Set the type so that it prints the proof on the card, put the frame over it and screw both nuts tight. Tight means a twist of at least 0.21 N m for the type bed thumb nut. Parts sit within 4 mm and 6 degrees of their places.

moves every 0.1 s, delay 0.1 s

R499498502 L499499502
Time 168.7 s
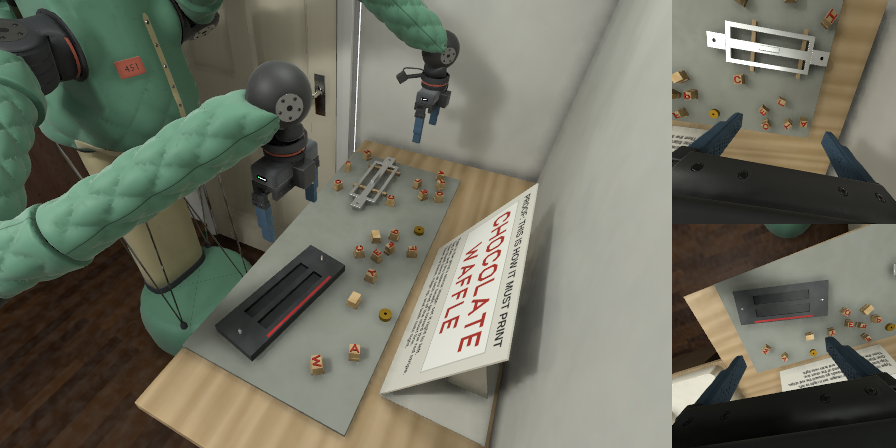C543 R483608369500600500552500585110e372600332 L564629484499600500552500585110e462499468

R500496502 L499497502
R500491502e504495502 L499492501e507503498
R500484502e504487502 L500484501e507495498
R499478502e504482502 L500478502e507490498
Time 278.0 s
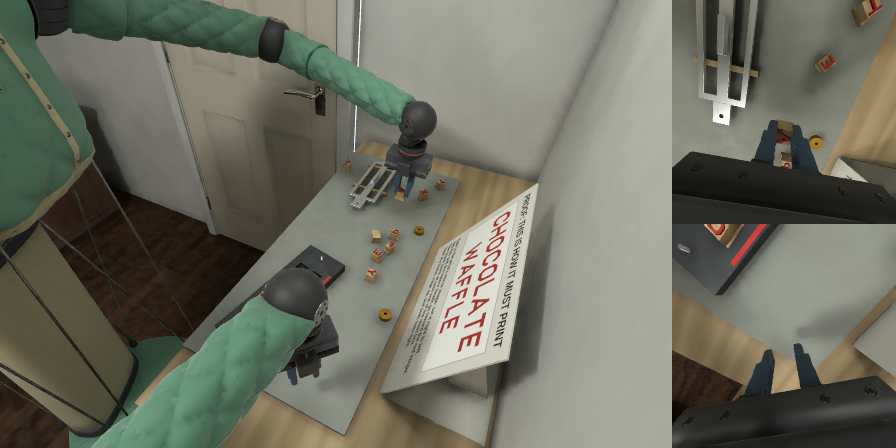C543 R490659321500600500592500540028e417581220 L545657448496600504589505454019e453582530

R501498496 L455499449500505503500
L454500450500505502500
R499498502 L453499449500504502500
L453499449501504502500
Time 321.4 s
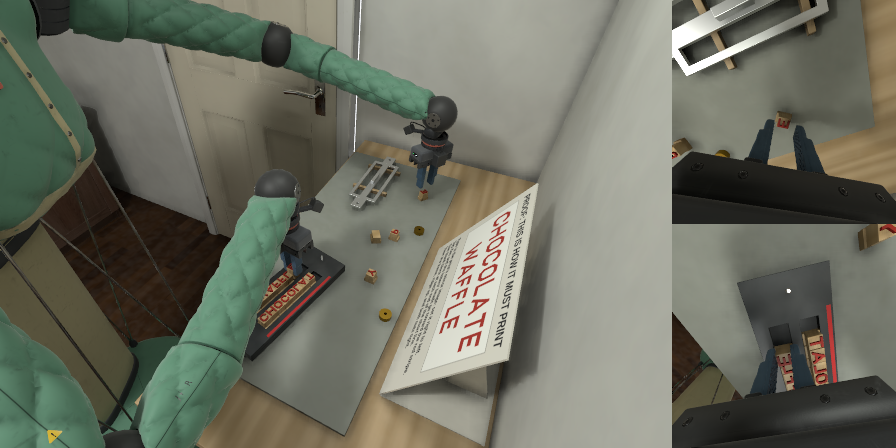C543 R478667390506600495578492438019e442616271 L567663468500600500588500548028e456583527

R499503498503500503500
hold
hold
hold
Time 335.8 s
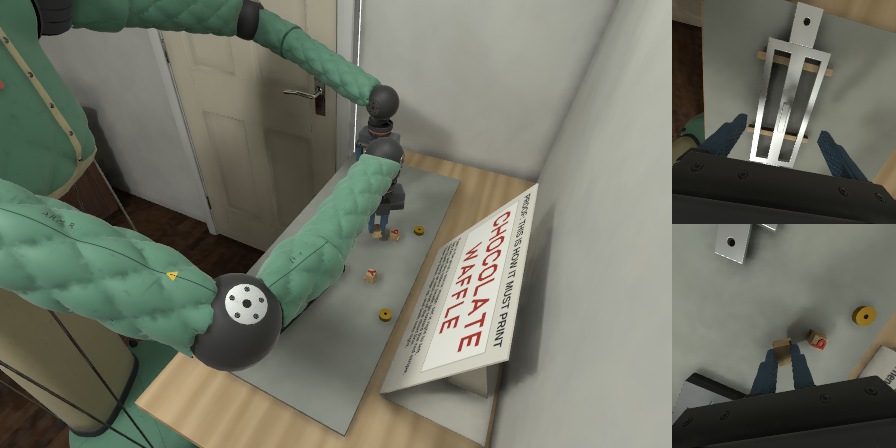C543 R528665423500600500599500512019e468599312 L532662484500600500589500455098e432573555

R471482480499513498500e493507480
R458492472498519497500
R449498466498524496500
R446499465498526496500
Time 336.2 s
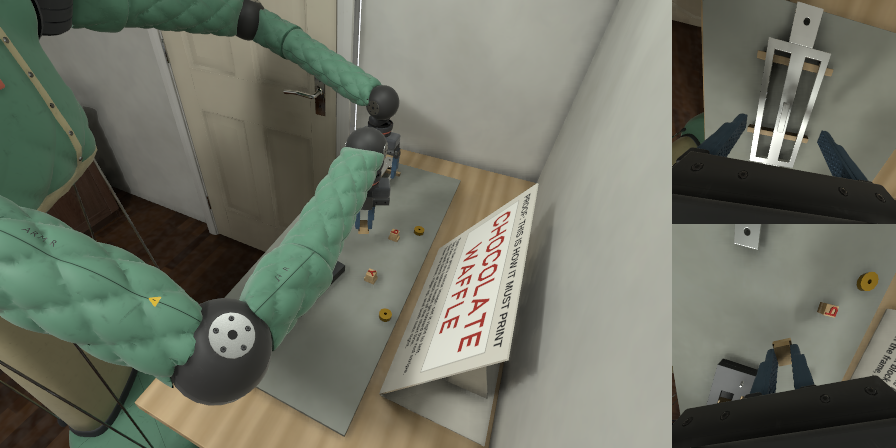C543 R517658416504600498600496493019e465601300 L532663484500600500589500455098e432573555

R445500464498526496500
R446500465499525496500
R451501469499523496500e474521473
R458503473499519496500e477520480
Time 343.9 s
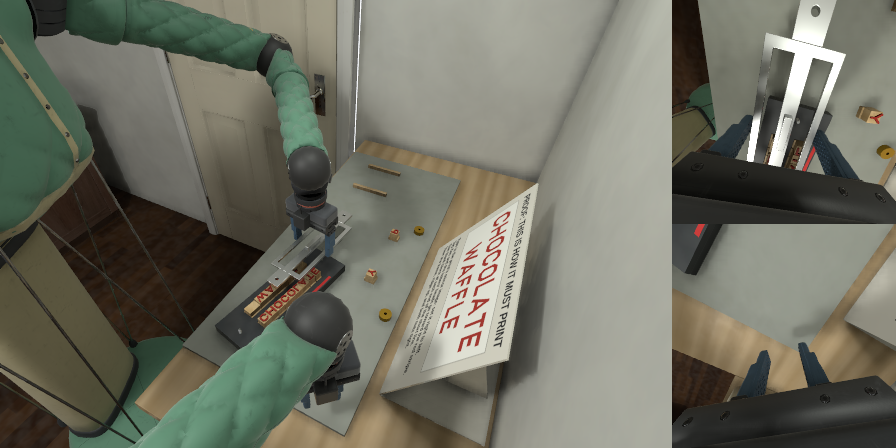C543 R497660314500600501596500527040e415582219 L489660403500600500582500442083e455592522

L472499451
L477501459500502500500e514512461
L485504475e509508474
L491505487499501500500
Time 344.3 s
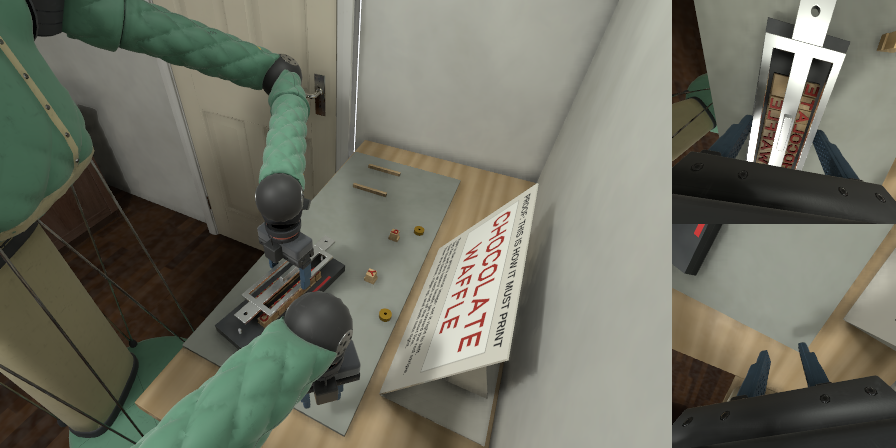C543 R497660314500600501596500527040e415582220 L477661381500600500579500439083e462599504

hold
L499499502
hold
hold
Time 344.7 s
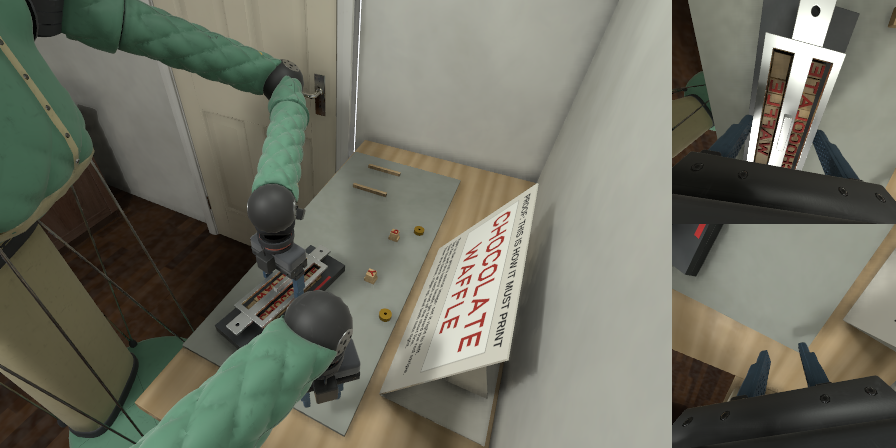C543 R497659314500600501596500527040e416582220 L474663375500600500578500438083e463600501

hold
hold
hold
R499498503 L500499503
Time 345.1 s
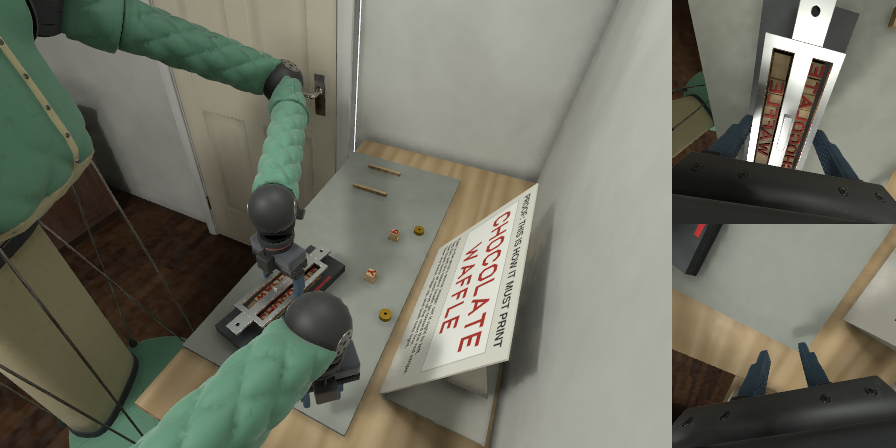C543 R497660314500600501596500526040e415582219 L474663375500600500578500438083e463600501

hold
hold
hold
hold
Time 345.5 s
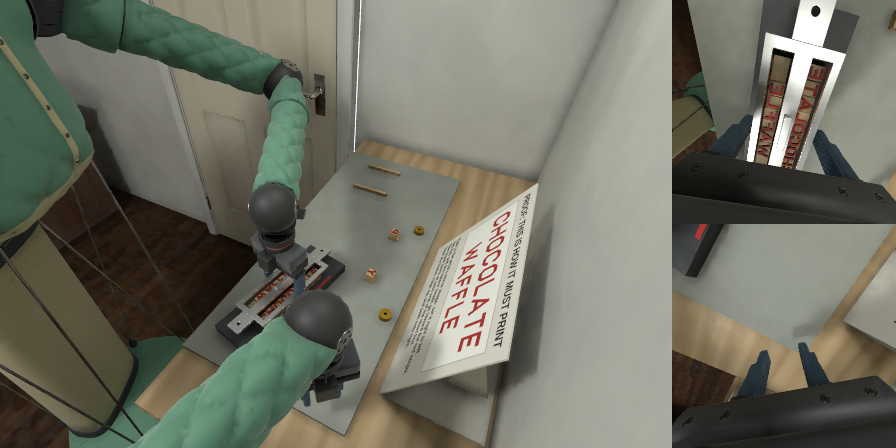C543 R497659315500600501596500526040e416582220 L474663376500600500578500438083e462600501

L498499501
L498501501
L499502501
L499503501
L499503501
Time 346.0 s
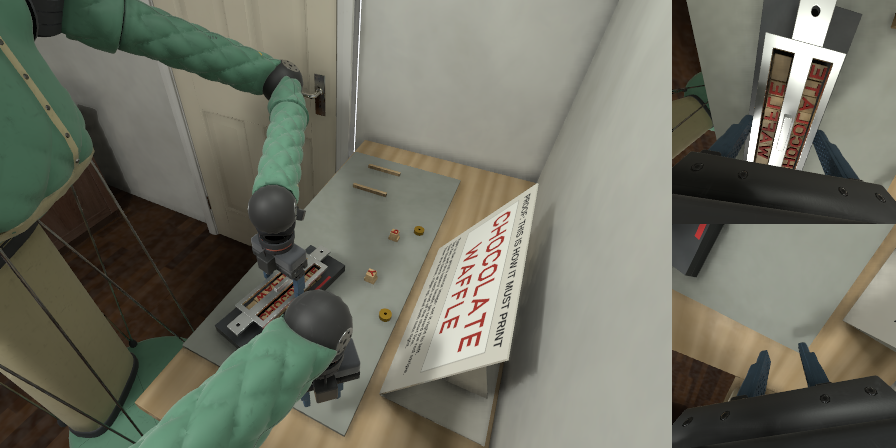C543 R497659314500600501596500526040e416582220 L474664376500600500578500438083e462601501

L499503501
L500503501
L499503501
L499503501
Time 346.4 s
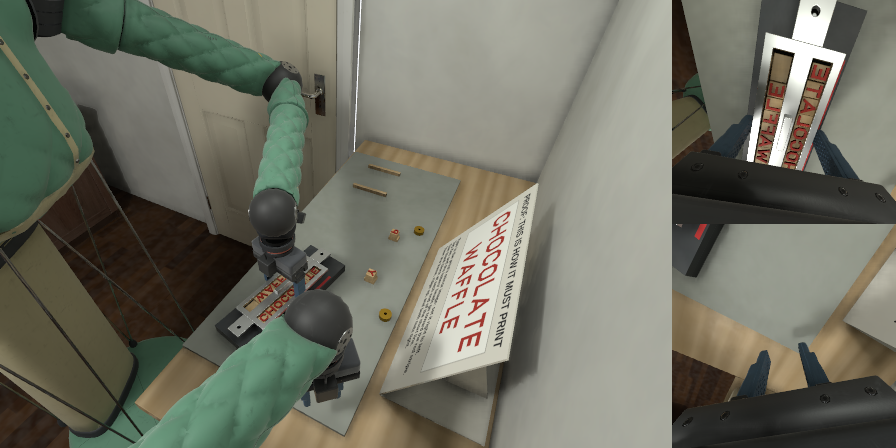C543 R497659315500600501596500526040e416582220 L474666376500600500578500438083e462601501

L499504501
L499503501
L499502501
L498502501
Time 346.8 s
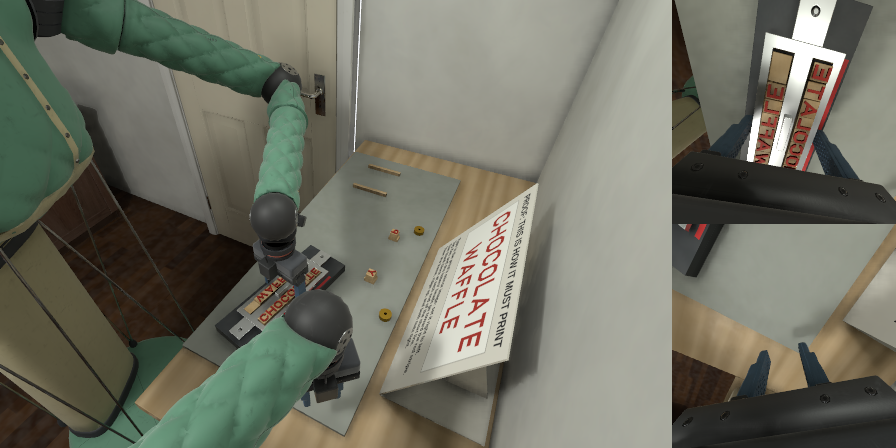C543 R497659314500600501596500526040e416582220 L474668376500600500578500438083e461602501

L498501501
L499500501
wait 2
L499500501500500500514
L499500501500500500513
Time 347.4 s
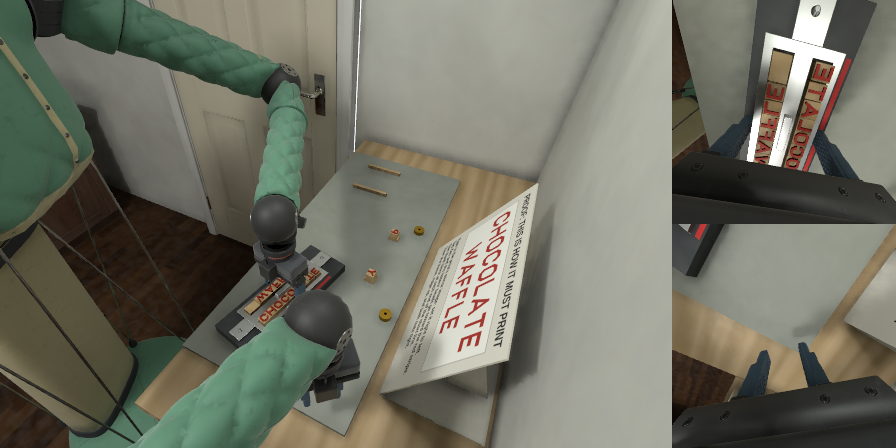C543 R497659314500600501596500526040e416582220 L474669376500600500578500438083e461603501

hold
hold
hold
hold
L499498501
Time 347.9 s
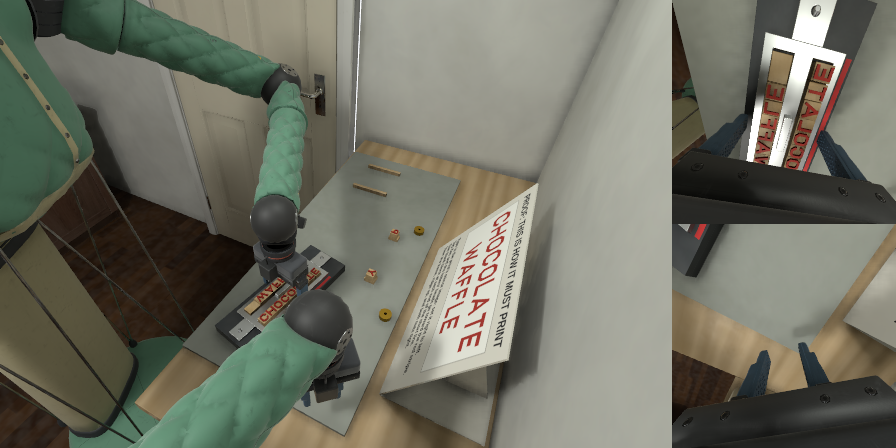C543 R497660315500600501596500526040e416582220 L474670376500600500578500438096e461603501

L499495501
L499488501500499500460
L499479502500499500460
L504475504500496500490
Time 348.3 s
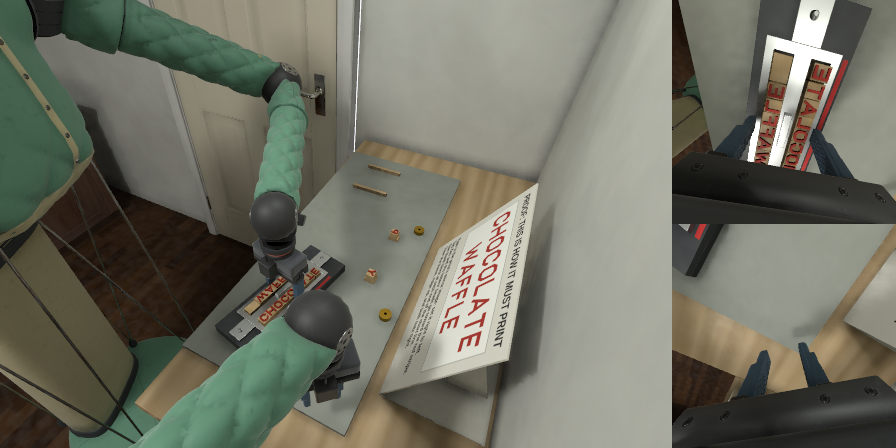C543 R497660314500600501596500526040e416582220 L474666376500600500579500439064e461602501

L514480510500490500483
R499498503 L525488518500482500500
R501498505 L538494527500473500500
R506499512499499500500 L547498533500467500500
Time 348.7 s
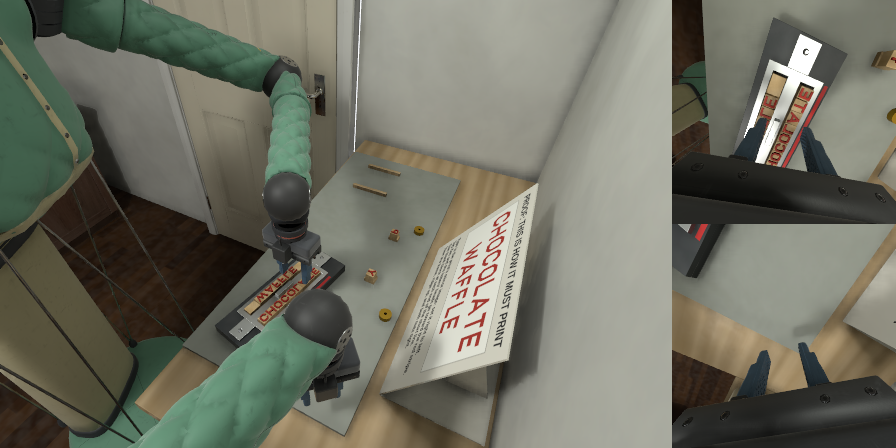C543 R497659315500600501596500527040e416582220 L482659381500600500589500455040e461599505

R514499523499498500500 L553499536500463499500
R521498535500497499500 L554499536500462499500e494498511
R528498545500497499500 L553499536500462500500e496498508
R531499550500496500500 L553498536500462500500e498499505
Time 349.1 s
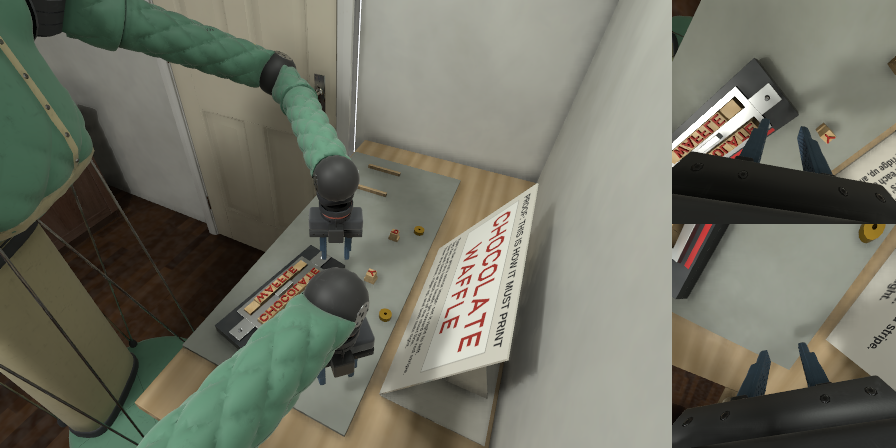C543 R504659326500600500596500530040e424585227 L505659396500600500600500508040e457599512

R532499551500496500500 L552499537500462499500
R532497552500496499500 L553498536500462499500
R531497551500496499500 L552498535500463499500
R528499548500496499500 L552498535500463499500
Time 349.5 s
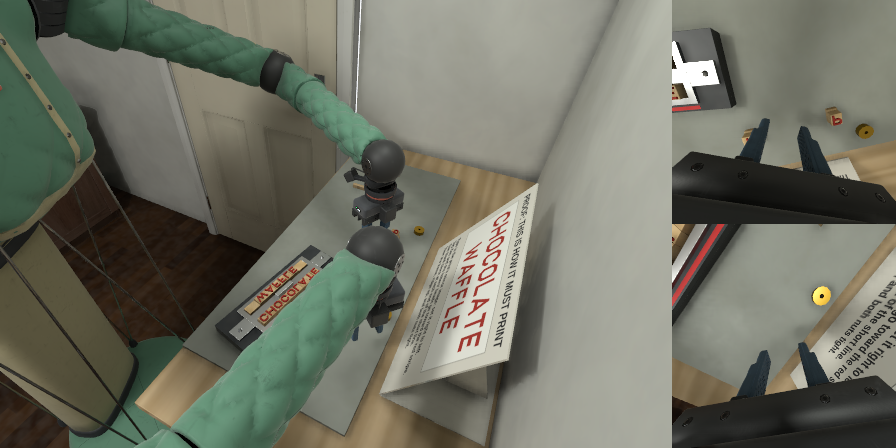C543 R519660348500600500594500535040e441590244 L529660411499600500580501561040e456598515

R525502542500497500500 L553498536501462499500
R518505531500498500500 L549499533501465499500e510498484
R511505518 L544501528500469499500e511498483
R504504506 L532503521500477499500
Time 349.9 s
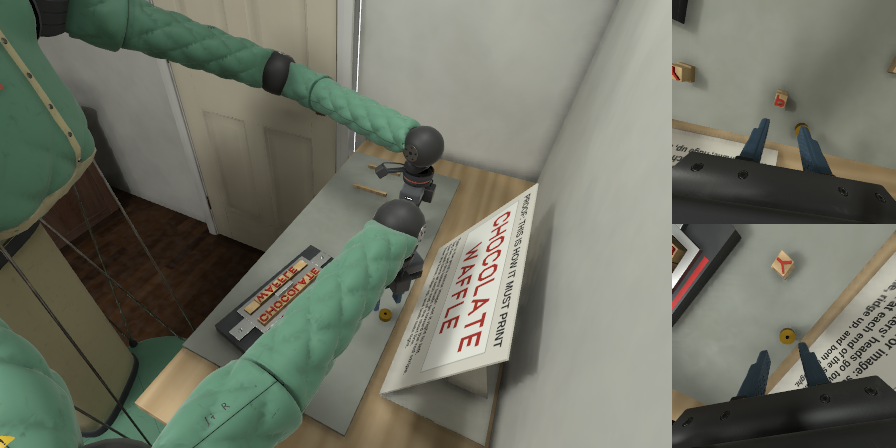C543 R529661364499600500592501539040e453592262 L551660426499600500537500593040e457598513

R499501500500500499500 L518504512500486499500
L507503503501494499500
R498498498 L501502500
R499499499
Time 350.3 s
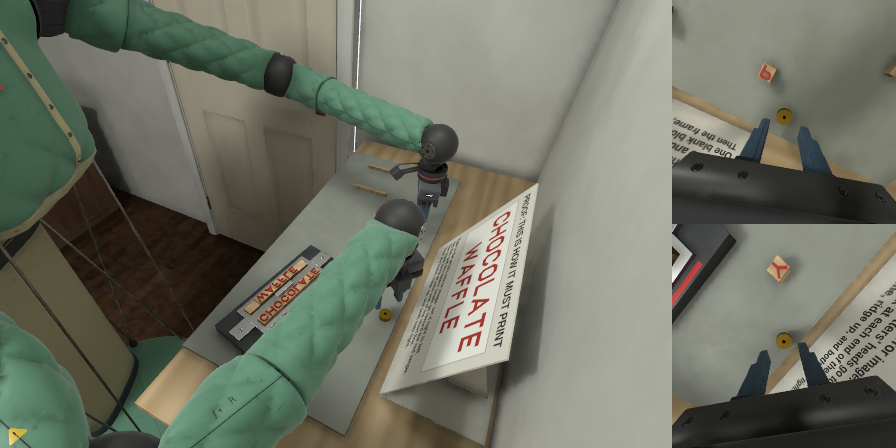C543 R529662365500600500592500539040e454593263 L558662431500600500519500598040e459598510

L498499499500500500500
hold
hold
hold
hold
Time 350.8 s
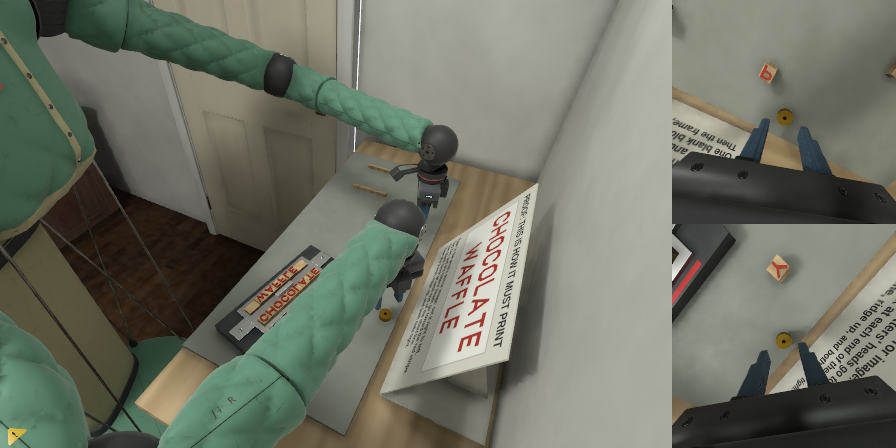C543 R529662365500600500592500539040e454593263 L558663431500600500519500598040e459598510

hold
R499498498 L499497498
hold
hold
R498499499
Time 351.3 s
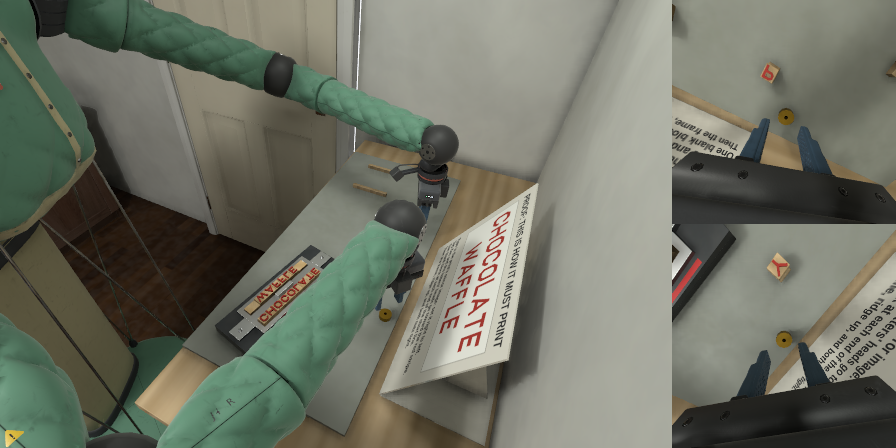C543 R529662364500600500592500539040e453593263 L558662430500600500519500598040e459598510

hold
hold
R499500500
R499503501
R499510501
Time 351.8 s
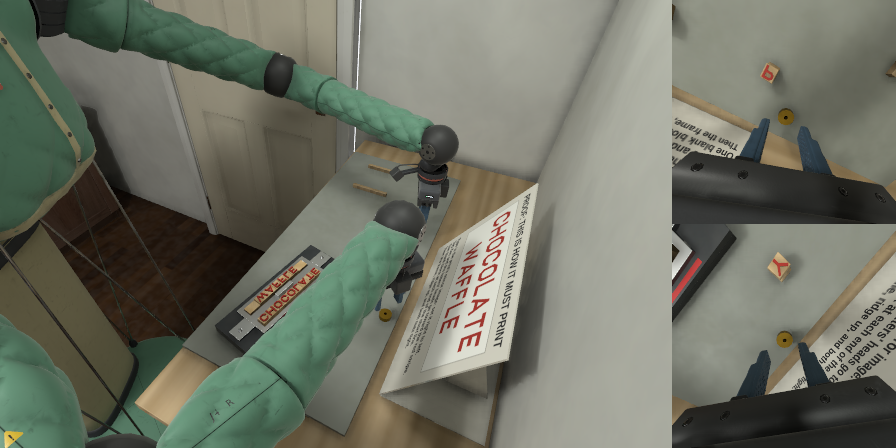C543 R529663364500600500592500539040e453593263 L558662430500600500519500598040e459598510

R499517500
R499521500
R499521500
R499515500
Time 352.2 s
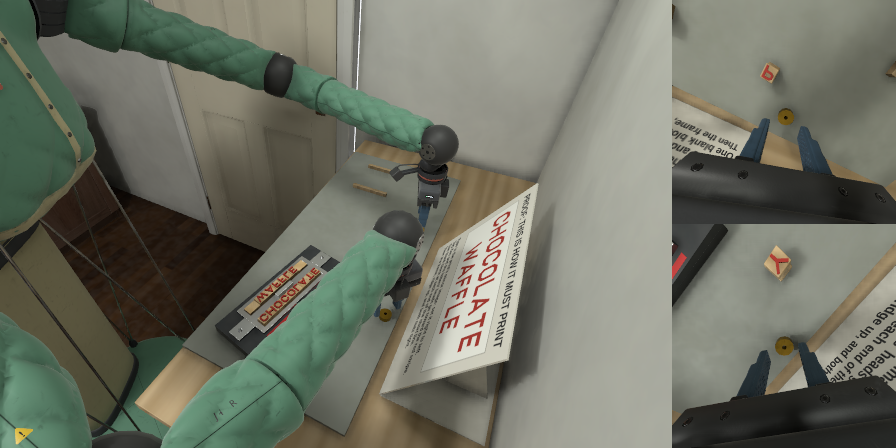C543 R529670364500600500592500539040e453596264 L558662430500600500519500598040e459598510

R498507499500500500479
R498502499
hold
hold
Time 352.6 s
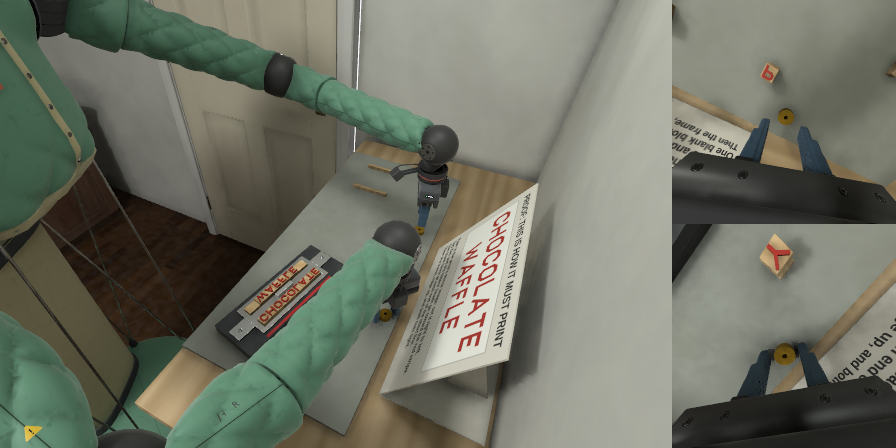C543 R529674364500600500592500539039e452598265 L558662430500600500519500598040e459598510

hold
hold
R499496499500500500493
R499491499
R499481500
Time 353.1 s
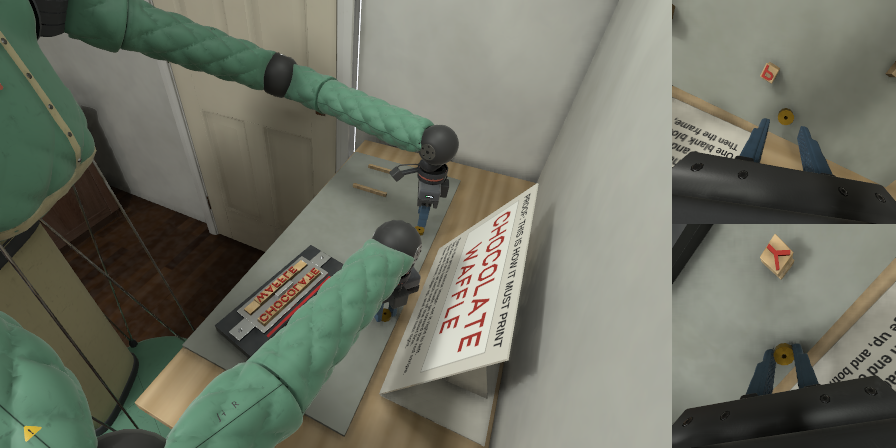C543 R529674364500600500592500539025e452597265 L558662430500600500519500598040e459598510

R499473500500499499500
R497470499500498499500 L498498500
R492473498500495500500
R479482497500485501500
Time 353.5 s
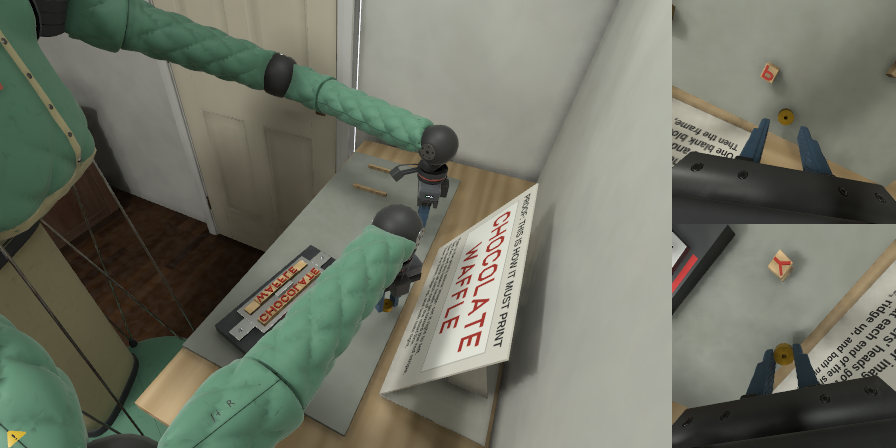C543 R528663364501600500591499541025e453593263 L558662430500600500519500598040e459598510

R465491493500474501500
R451497490500463500500
R442498489500456500500
R436499488500451501500
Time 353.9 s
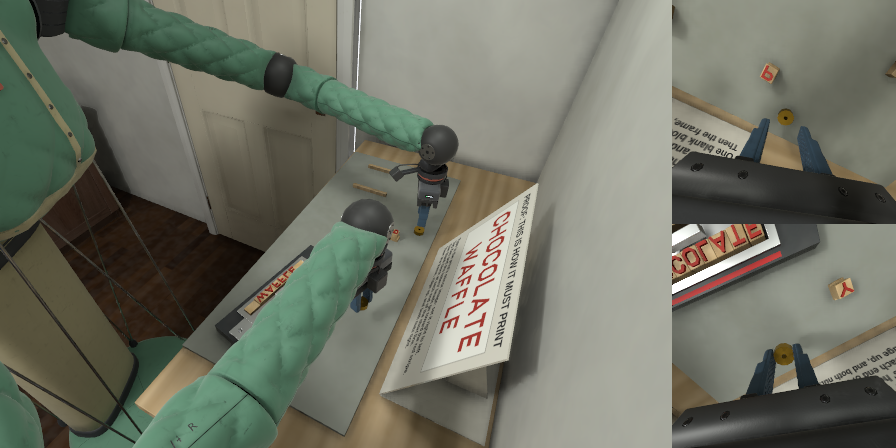C543 R516660362501600500572500570025e449589254 L558662430500600500519500598040e459598510

R435499487500450501500
R436499488500451501500
R435499488500451501500
R435499488500451501500
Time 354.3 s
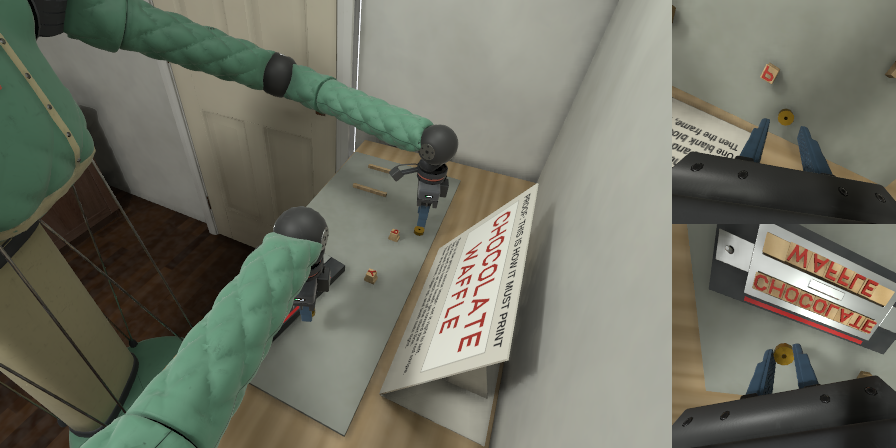C543 R485660356501600500499500600025e441584241 L558662430500600500519500598040e459598510

R437500488500452501500
R445501490499458500500
R453503492499466500500
R468505495500477501500
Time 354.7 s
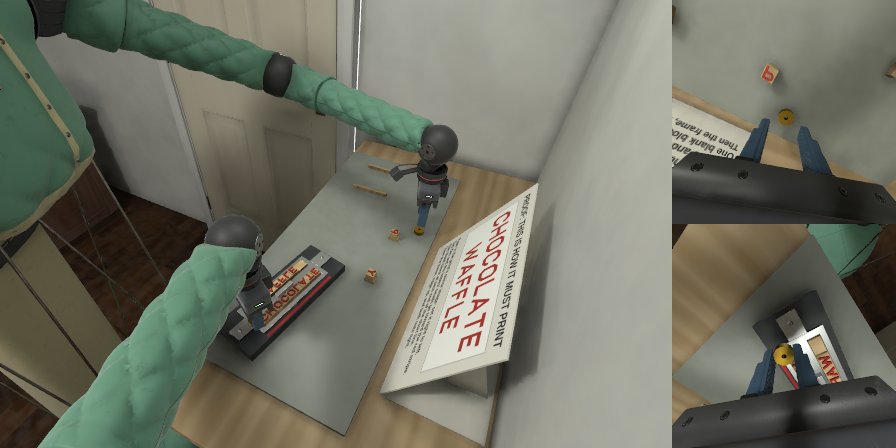C543 R460661351501600500437500578025e434579232 L558662430500600500519500598040e459598510

R484505497500488501500
R495503500
R499501501500499500500
hold
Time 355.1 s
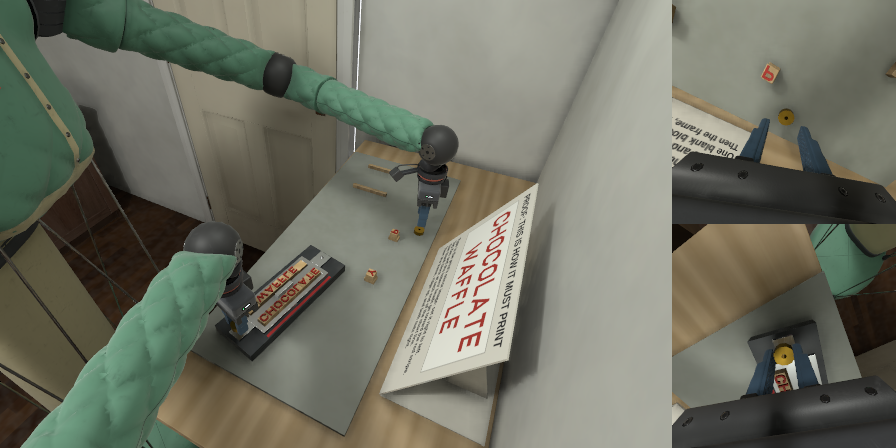C543 R454663350500600500425500567025e431579230 L558662430500600500519500598040e459598510

hold
hold
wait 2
R500499502
hold
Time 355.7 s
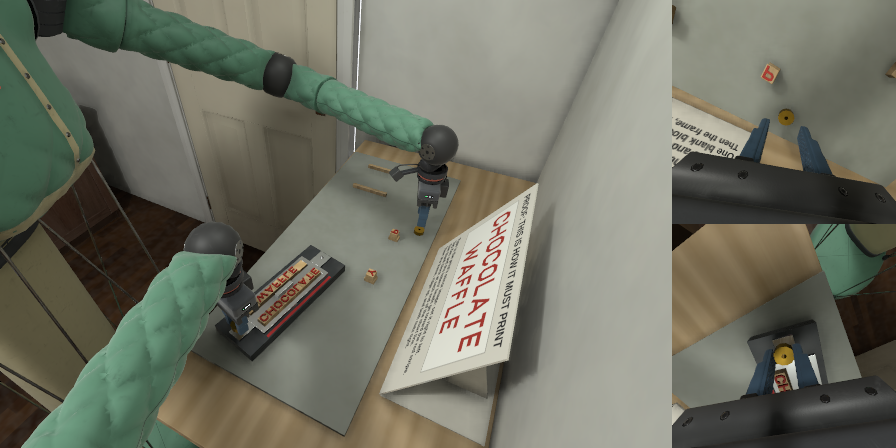C543 R454663350500600500425500566025e431579230 L558662430500600500519500598040e459598510

hold
hold
R498500501
R498503501
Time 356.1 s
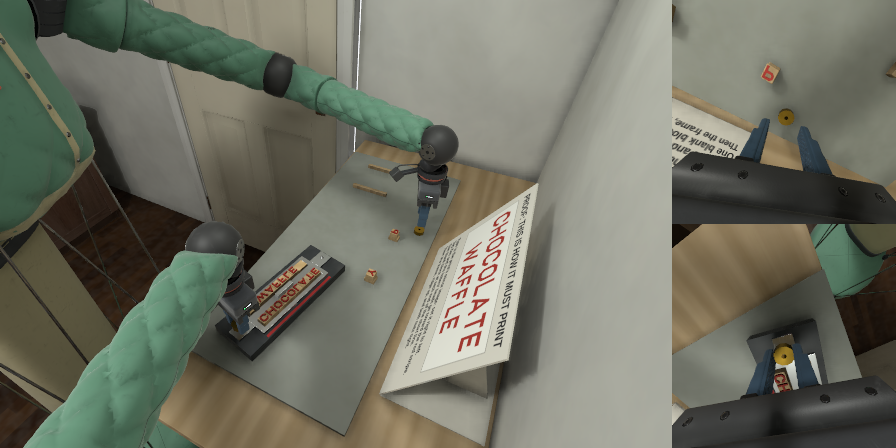C543 R454663351500600500425500566025e432579230 L558662430500600500519500598040e459598510

R499504501
R499504500
R499503500
R499502500
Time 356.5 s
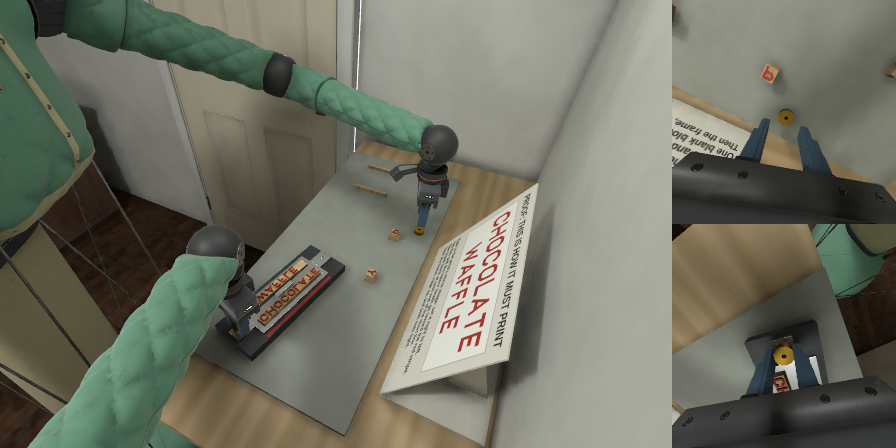C543 R454665351500600500425499566025e432580231 L558662430500600500519500598040e459598510

R499501501
R498501501
hold
R498502500
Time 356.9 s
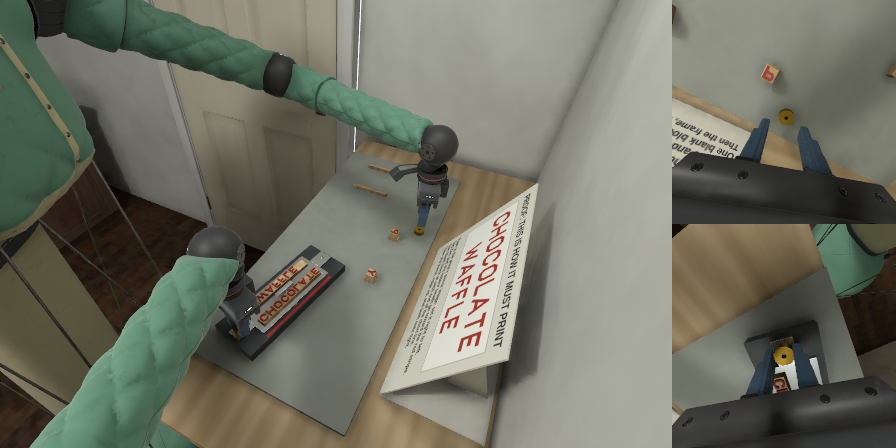C543 R454666351500600500425500566025e432581231 L558662430500600500519500598040e459598510

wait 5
R499501501
R499501500
R498501499
hold
R498500500
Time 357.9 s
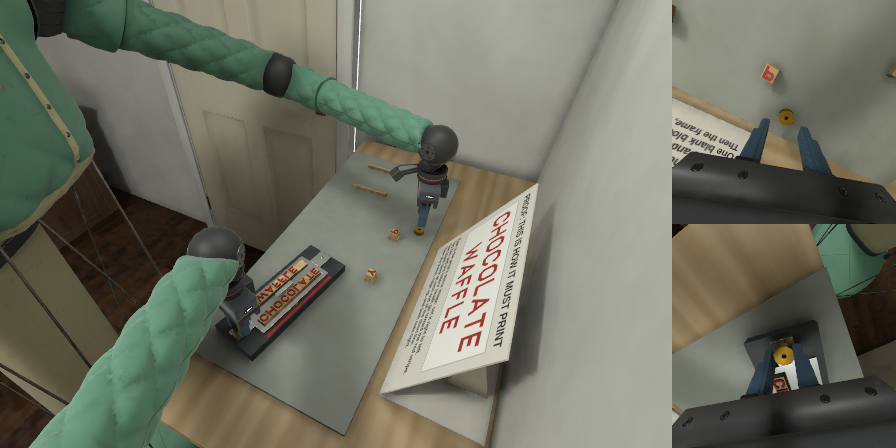C543 R454666351500600501425500566025e431581231 L558662430500600500519500598040e459598510

hold
R499499501
R499500500
R499501500
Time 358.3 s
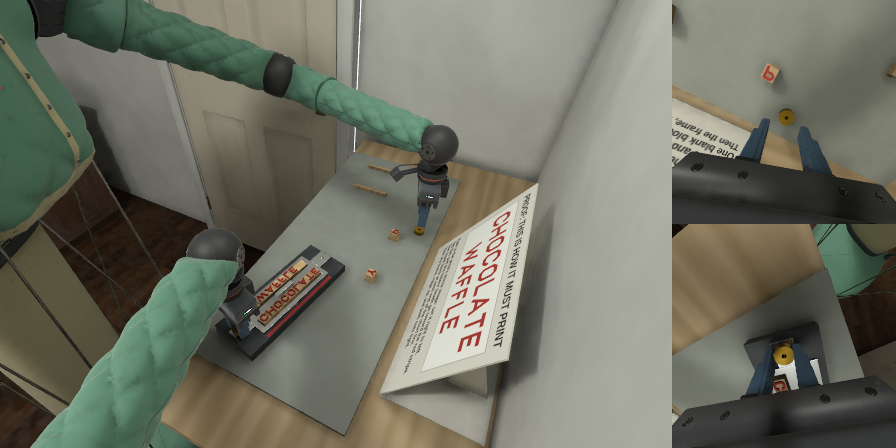C543 R454666350500600500425500566025e431581231 L558662430500600500519500598040e459598510

R499502500
R499503500
R499503500500500500504
R499502500
R499501500
R498501500499500501500
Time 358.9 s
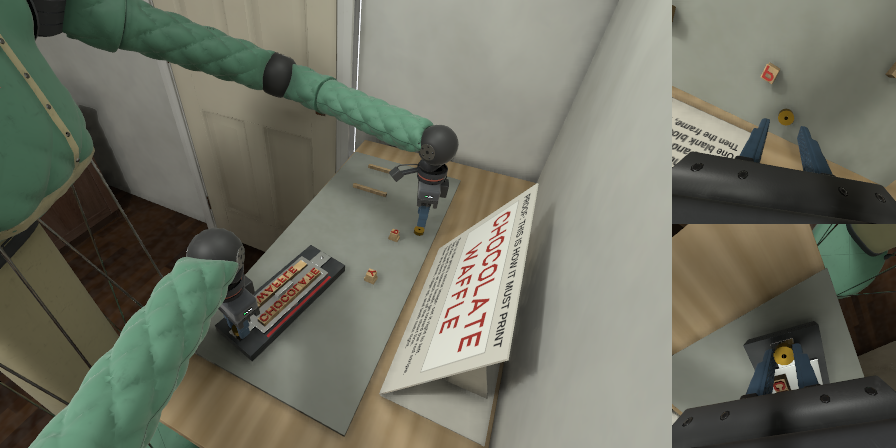C543 R454666350500600500425500566025e431581230 L558662430500600500519500598040e459598509

R499501500
hold
R499501500500500500500
hold
R499501499
R498501499
hold
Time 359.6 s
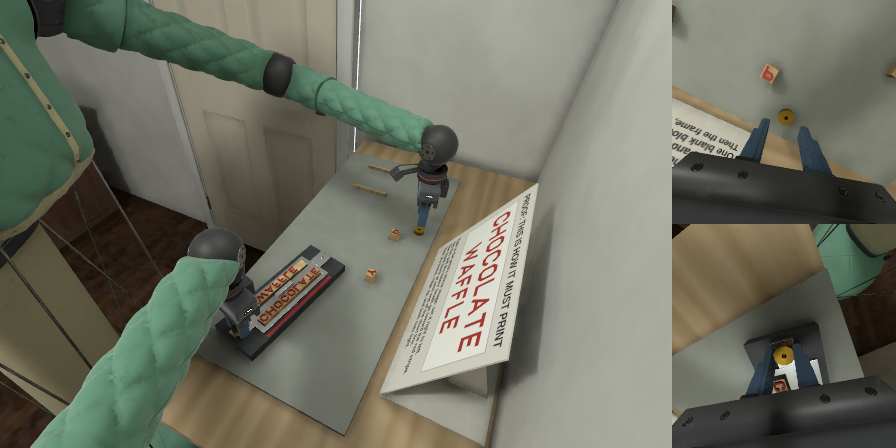C543 R454666350499600500425499566025e432581231 L558662430500600500519500598040e459598510

R497501499
R497501500
hold
R497501501
hold
R498501501
R499501501
hold
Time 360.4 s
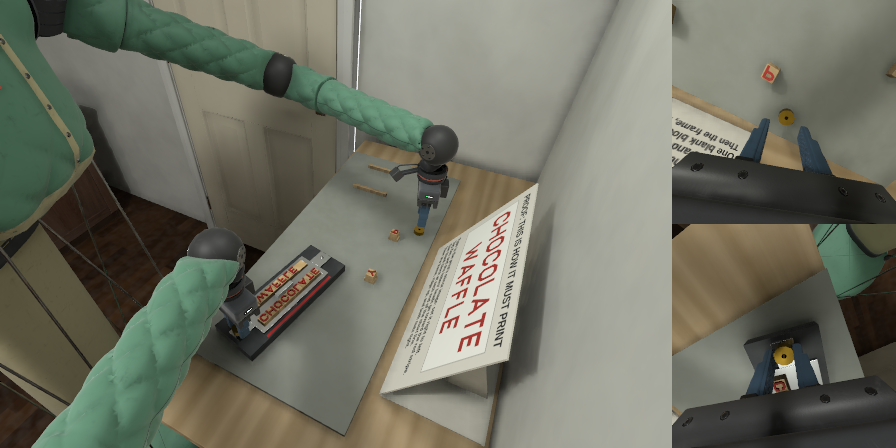C543 R454666350499600500425500566025e432581231 L558662430500600500519500598040e459598510

hold
R500501500
hold
R501501499
R500501498
hold
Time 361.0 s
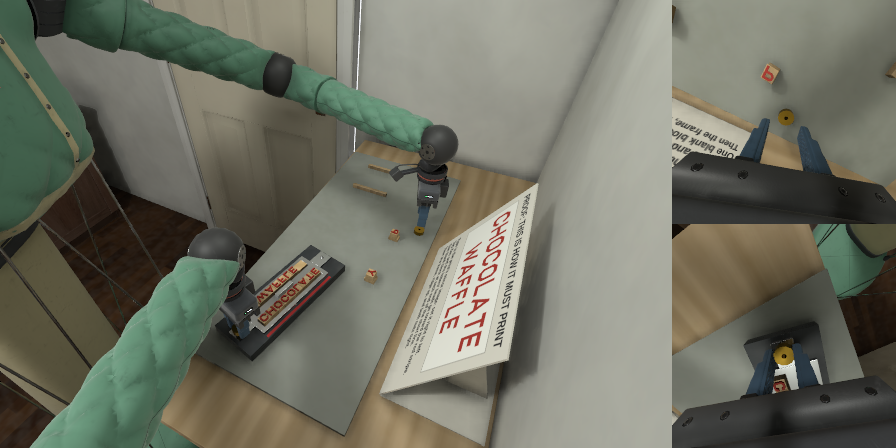C543 R454666350499600500425499566025e431581231 L558662430500600500519500598040e459598510

R500501497
R499501497
R498501496
R499499500500500500500
hold
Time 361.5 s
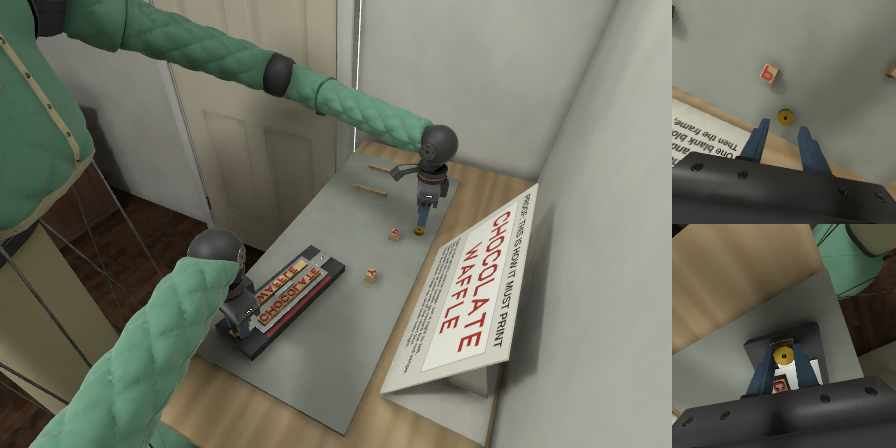C543 R454666350499600501425499566025e431581230 L558662431500600500519500598040e459598510

hold
hold
hold
L499501501
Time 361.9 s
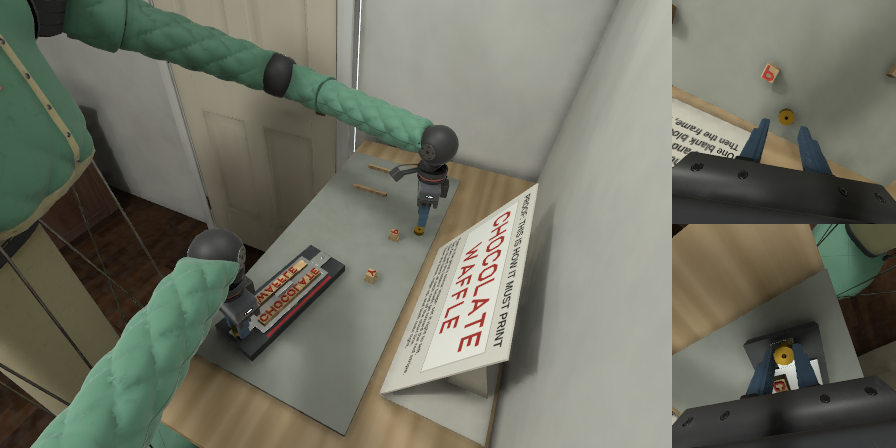C543 R454666350499600501425499566025e431581230 L558662430500600500519500598040e459598510

L499504501
L499511501
L499517501
L499521500
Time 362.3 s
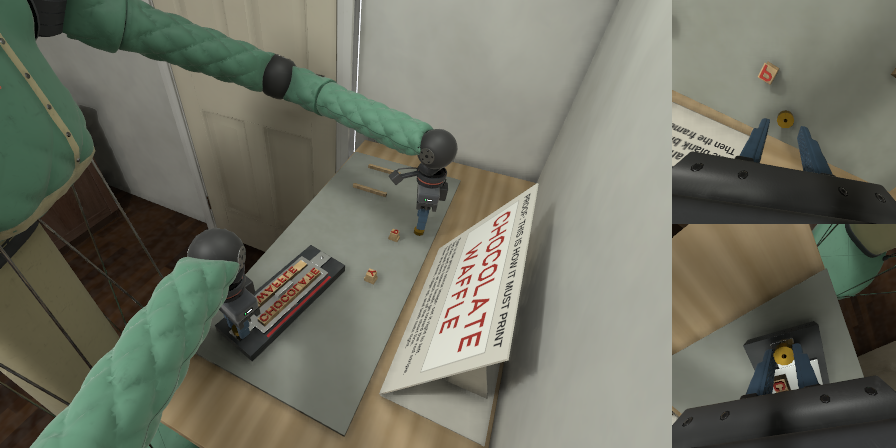C543 R454666350499600501425499566025e431581230 L558666431500600500519500598040e459599509

L498521500
L498514500
L499506500500500500479
L499501500
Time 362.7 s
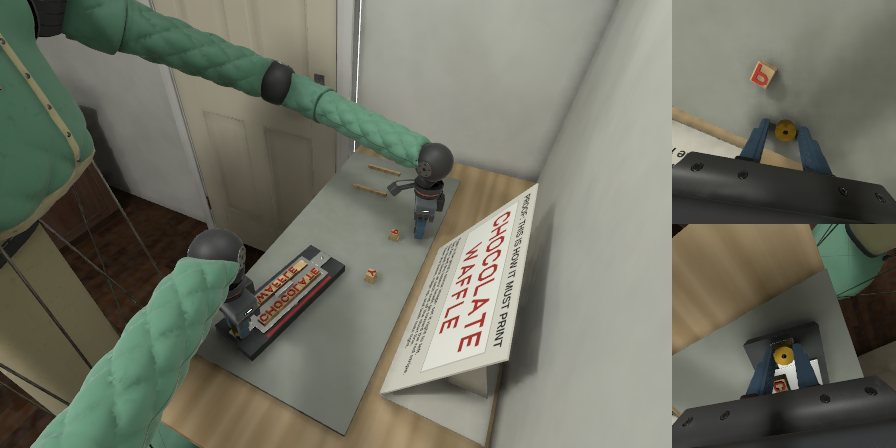C543 R454666350499600501425499566025e431581230 L558674431499600500519500598040e458603507

hold
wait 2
L499499500500500499493
hold
L499499500500500500504
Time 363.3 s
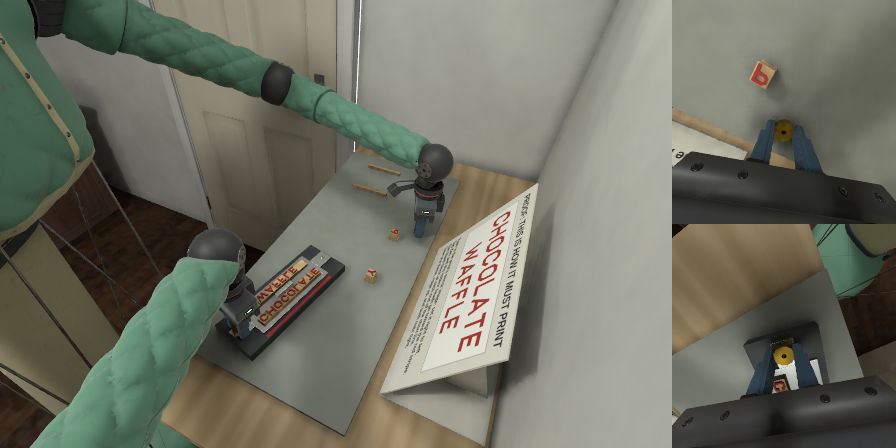C543 R454666350499600501425499566025e431581230 L558674431500600500519500598025e458603507

hold
hold
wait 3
L499495500
L499490500
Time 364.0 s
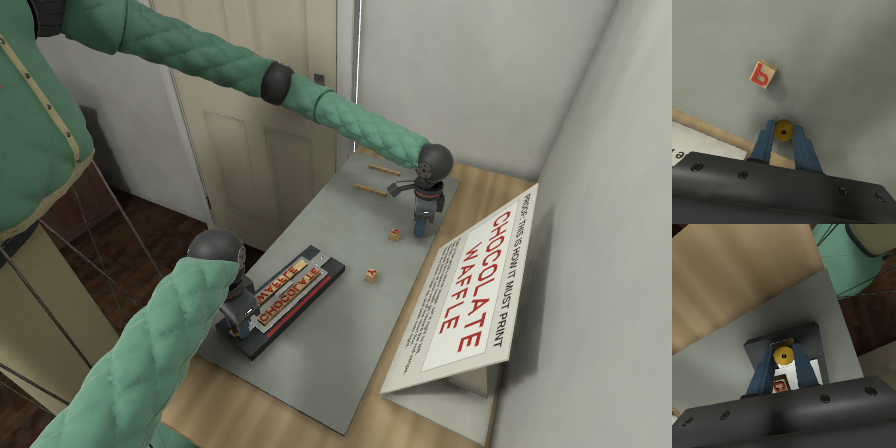C543 R454666350499600501425499566025e431581230 L558674431500600500519500598025e458603507

L499479501
L498470500
L495469498500497500500e506490500
L489475496500492500500e503494501
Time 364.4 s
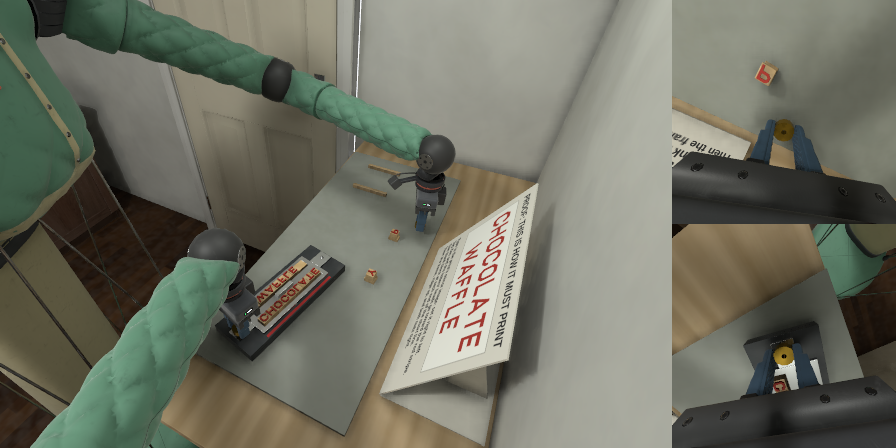C543 R454666350499600501425499566025e431581230 L558667430500600500519500598025e458601509

L474485489500481500500e496505502
L458493481500469500500
L448498475500462500500
L445499474499459501500
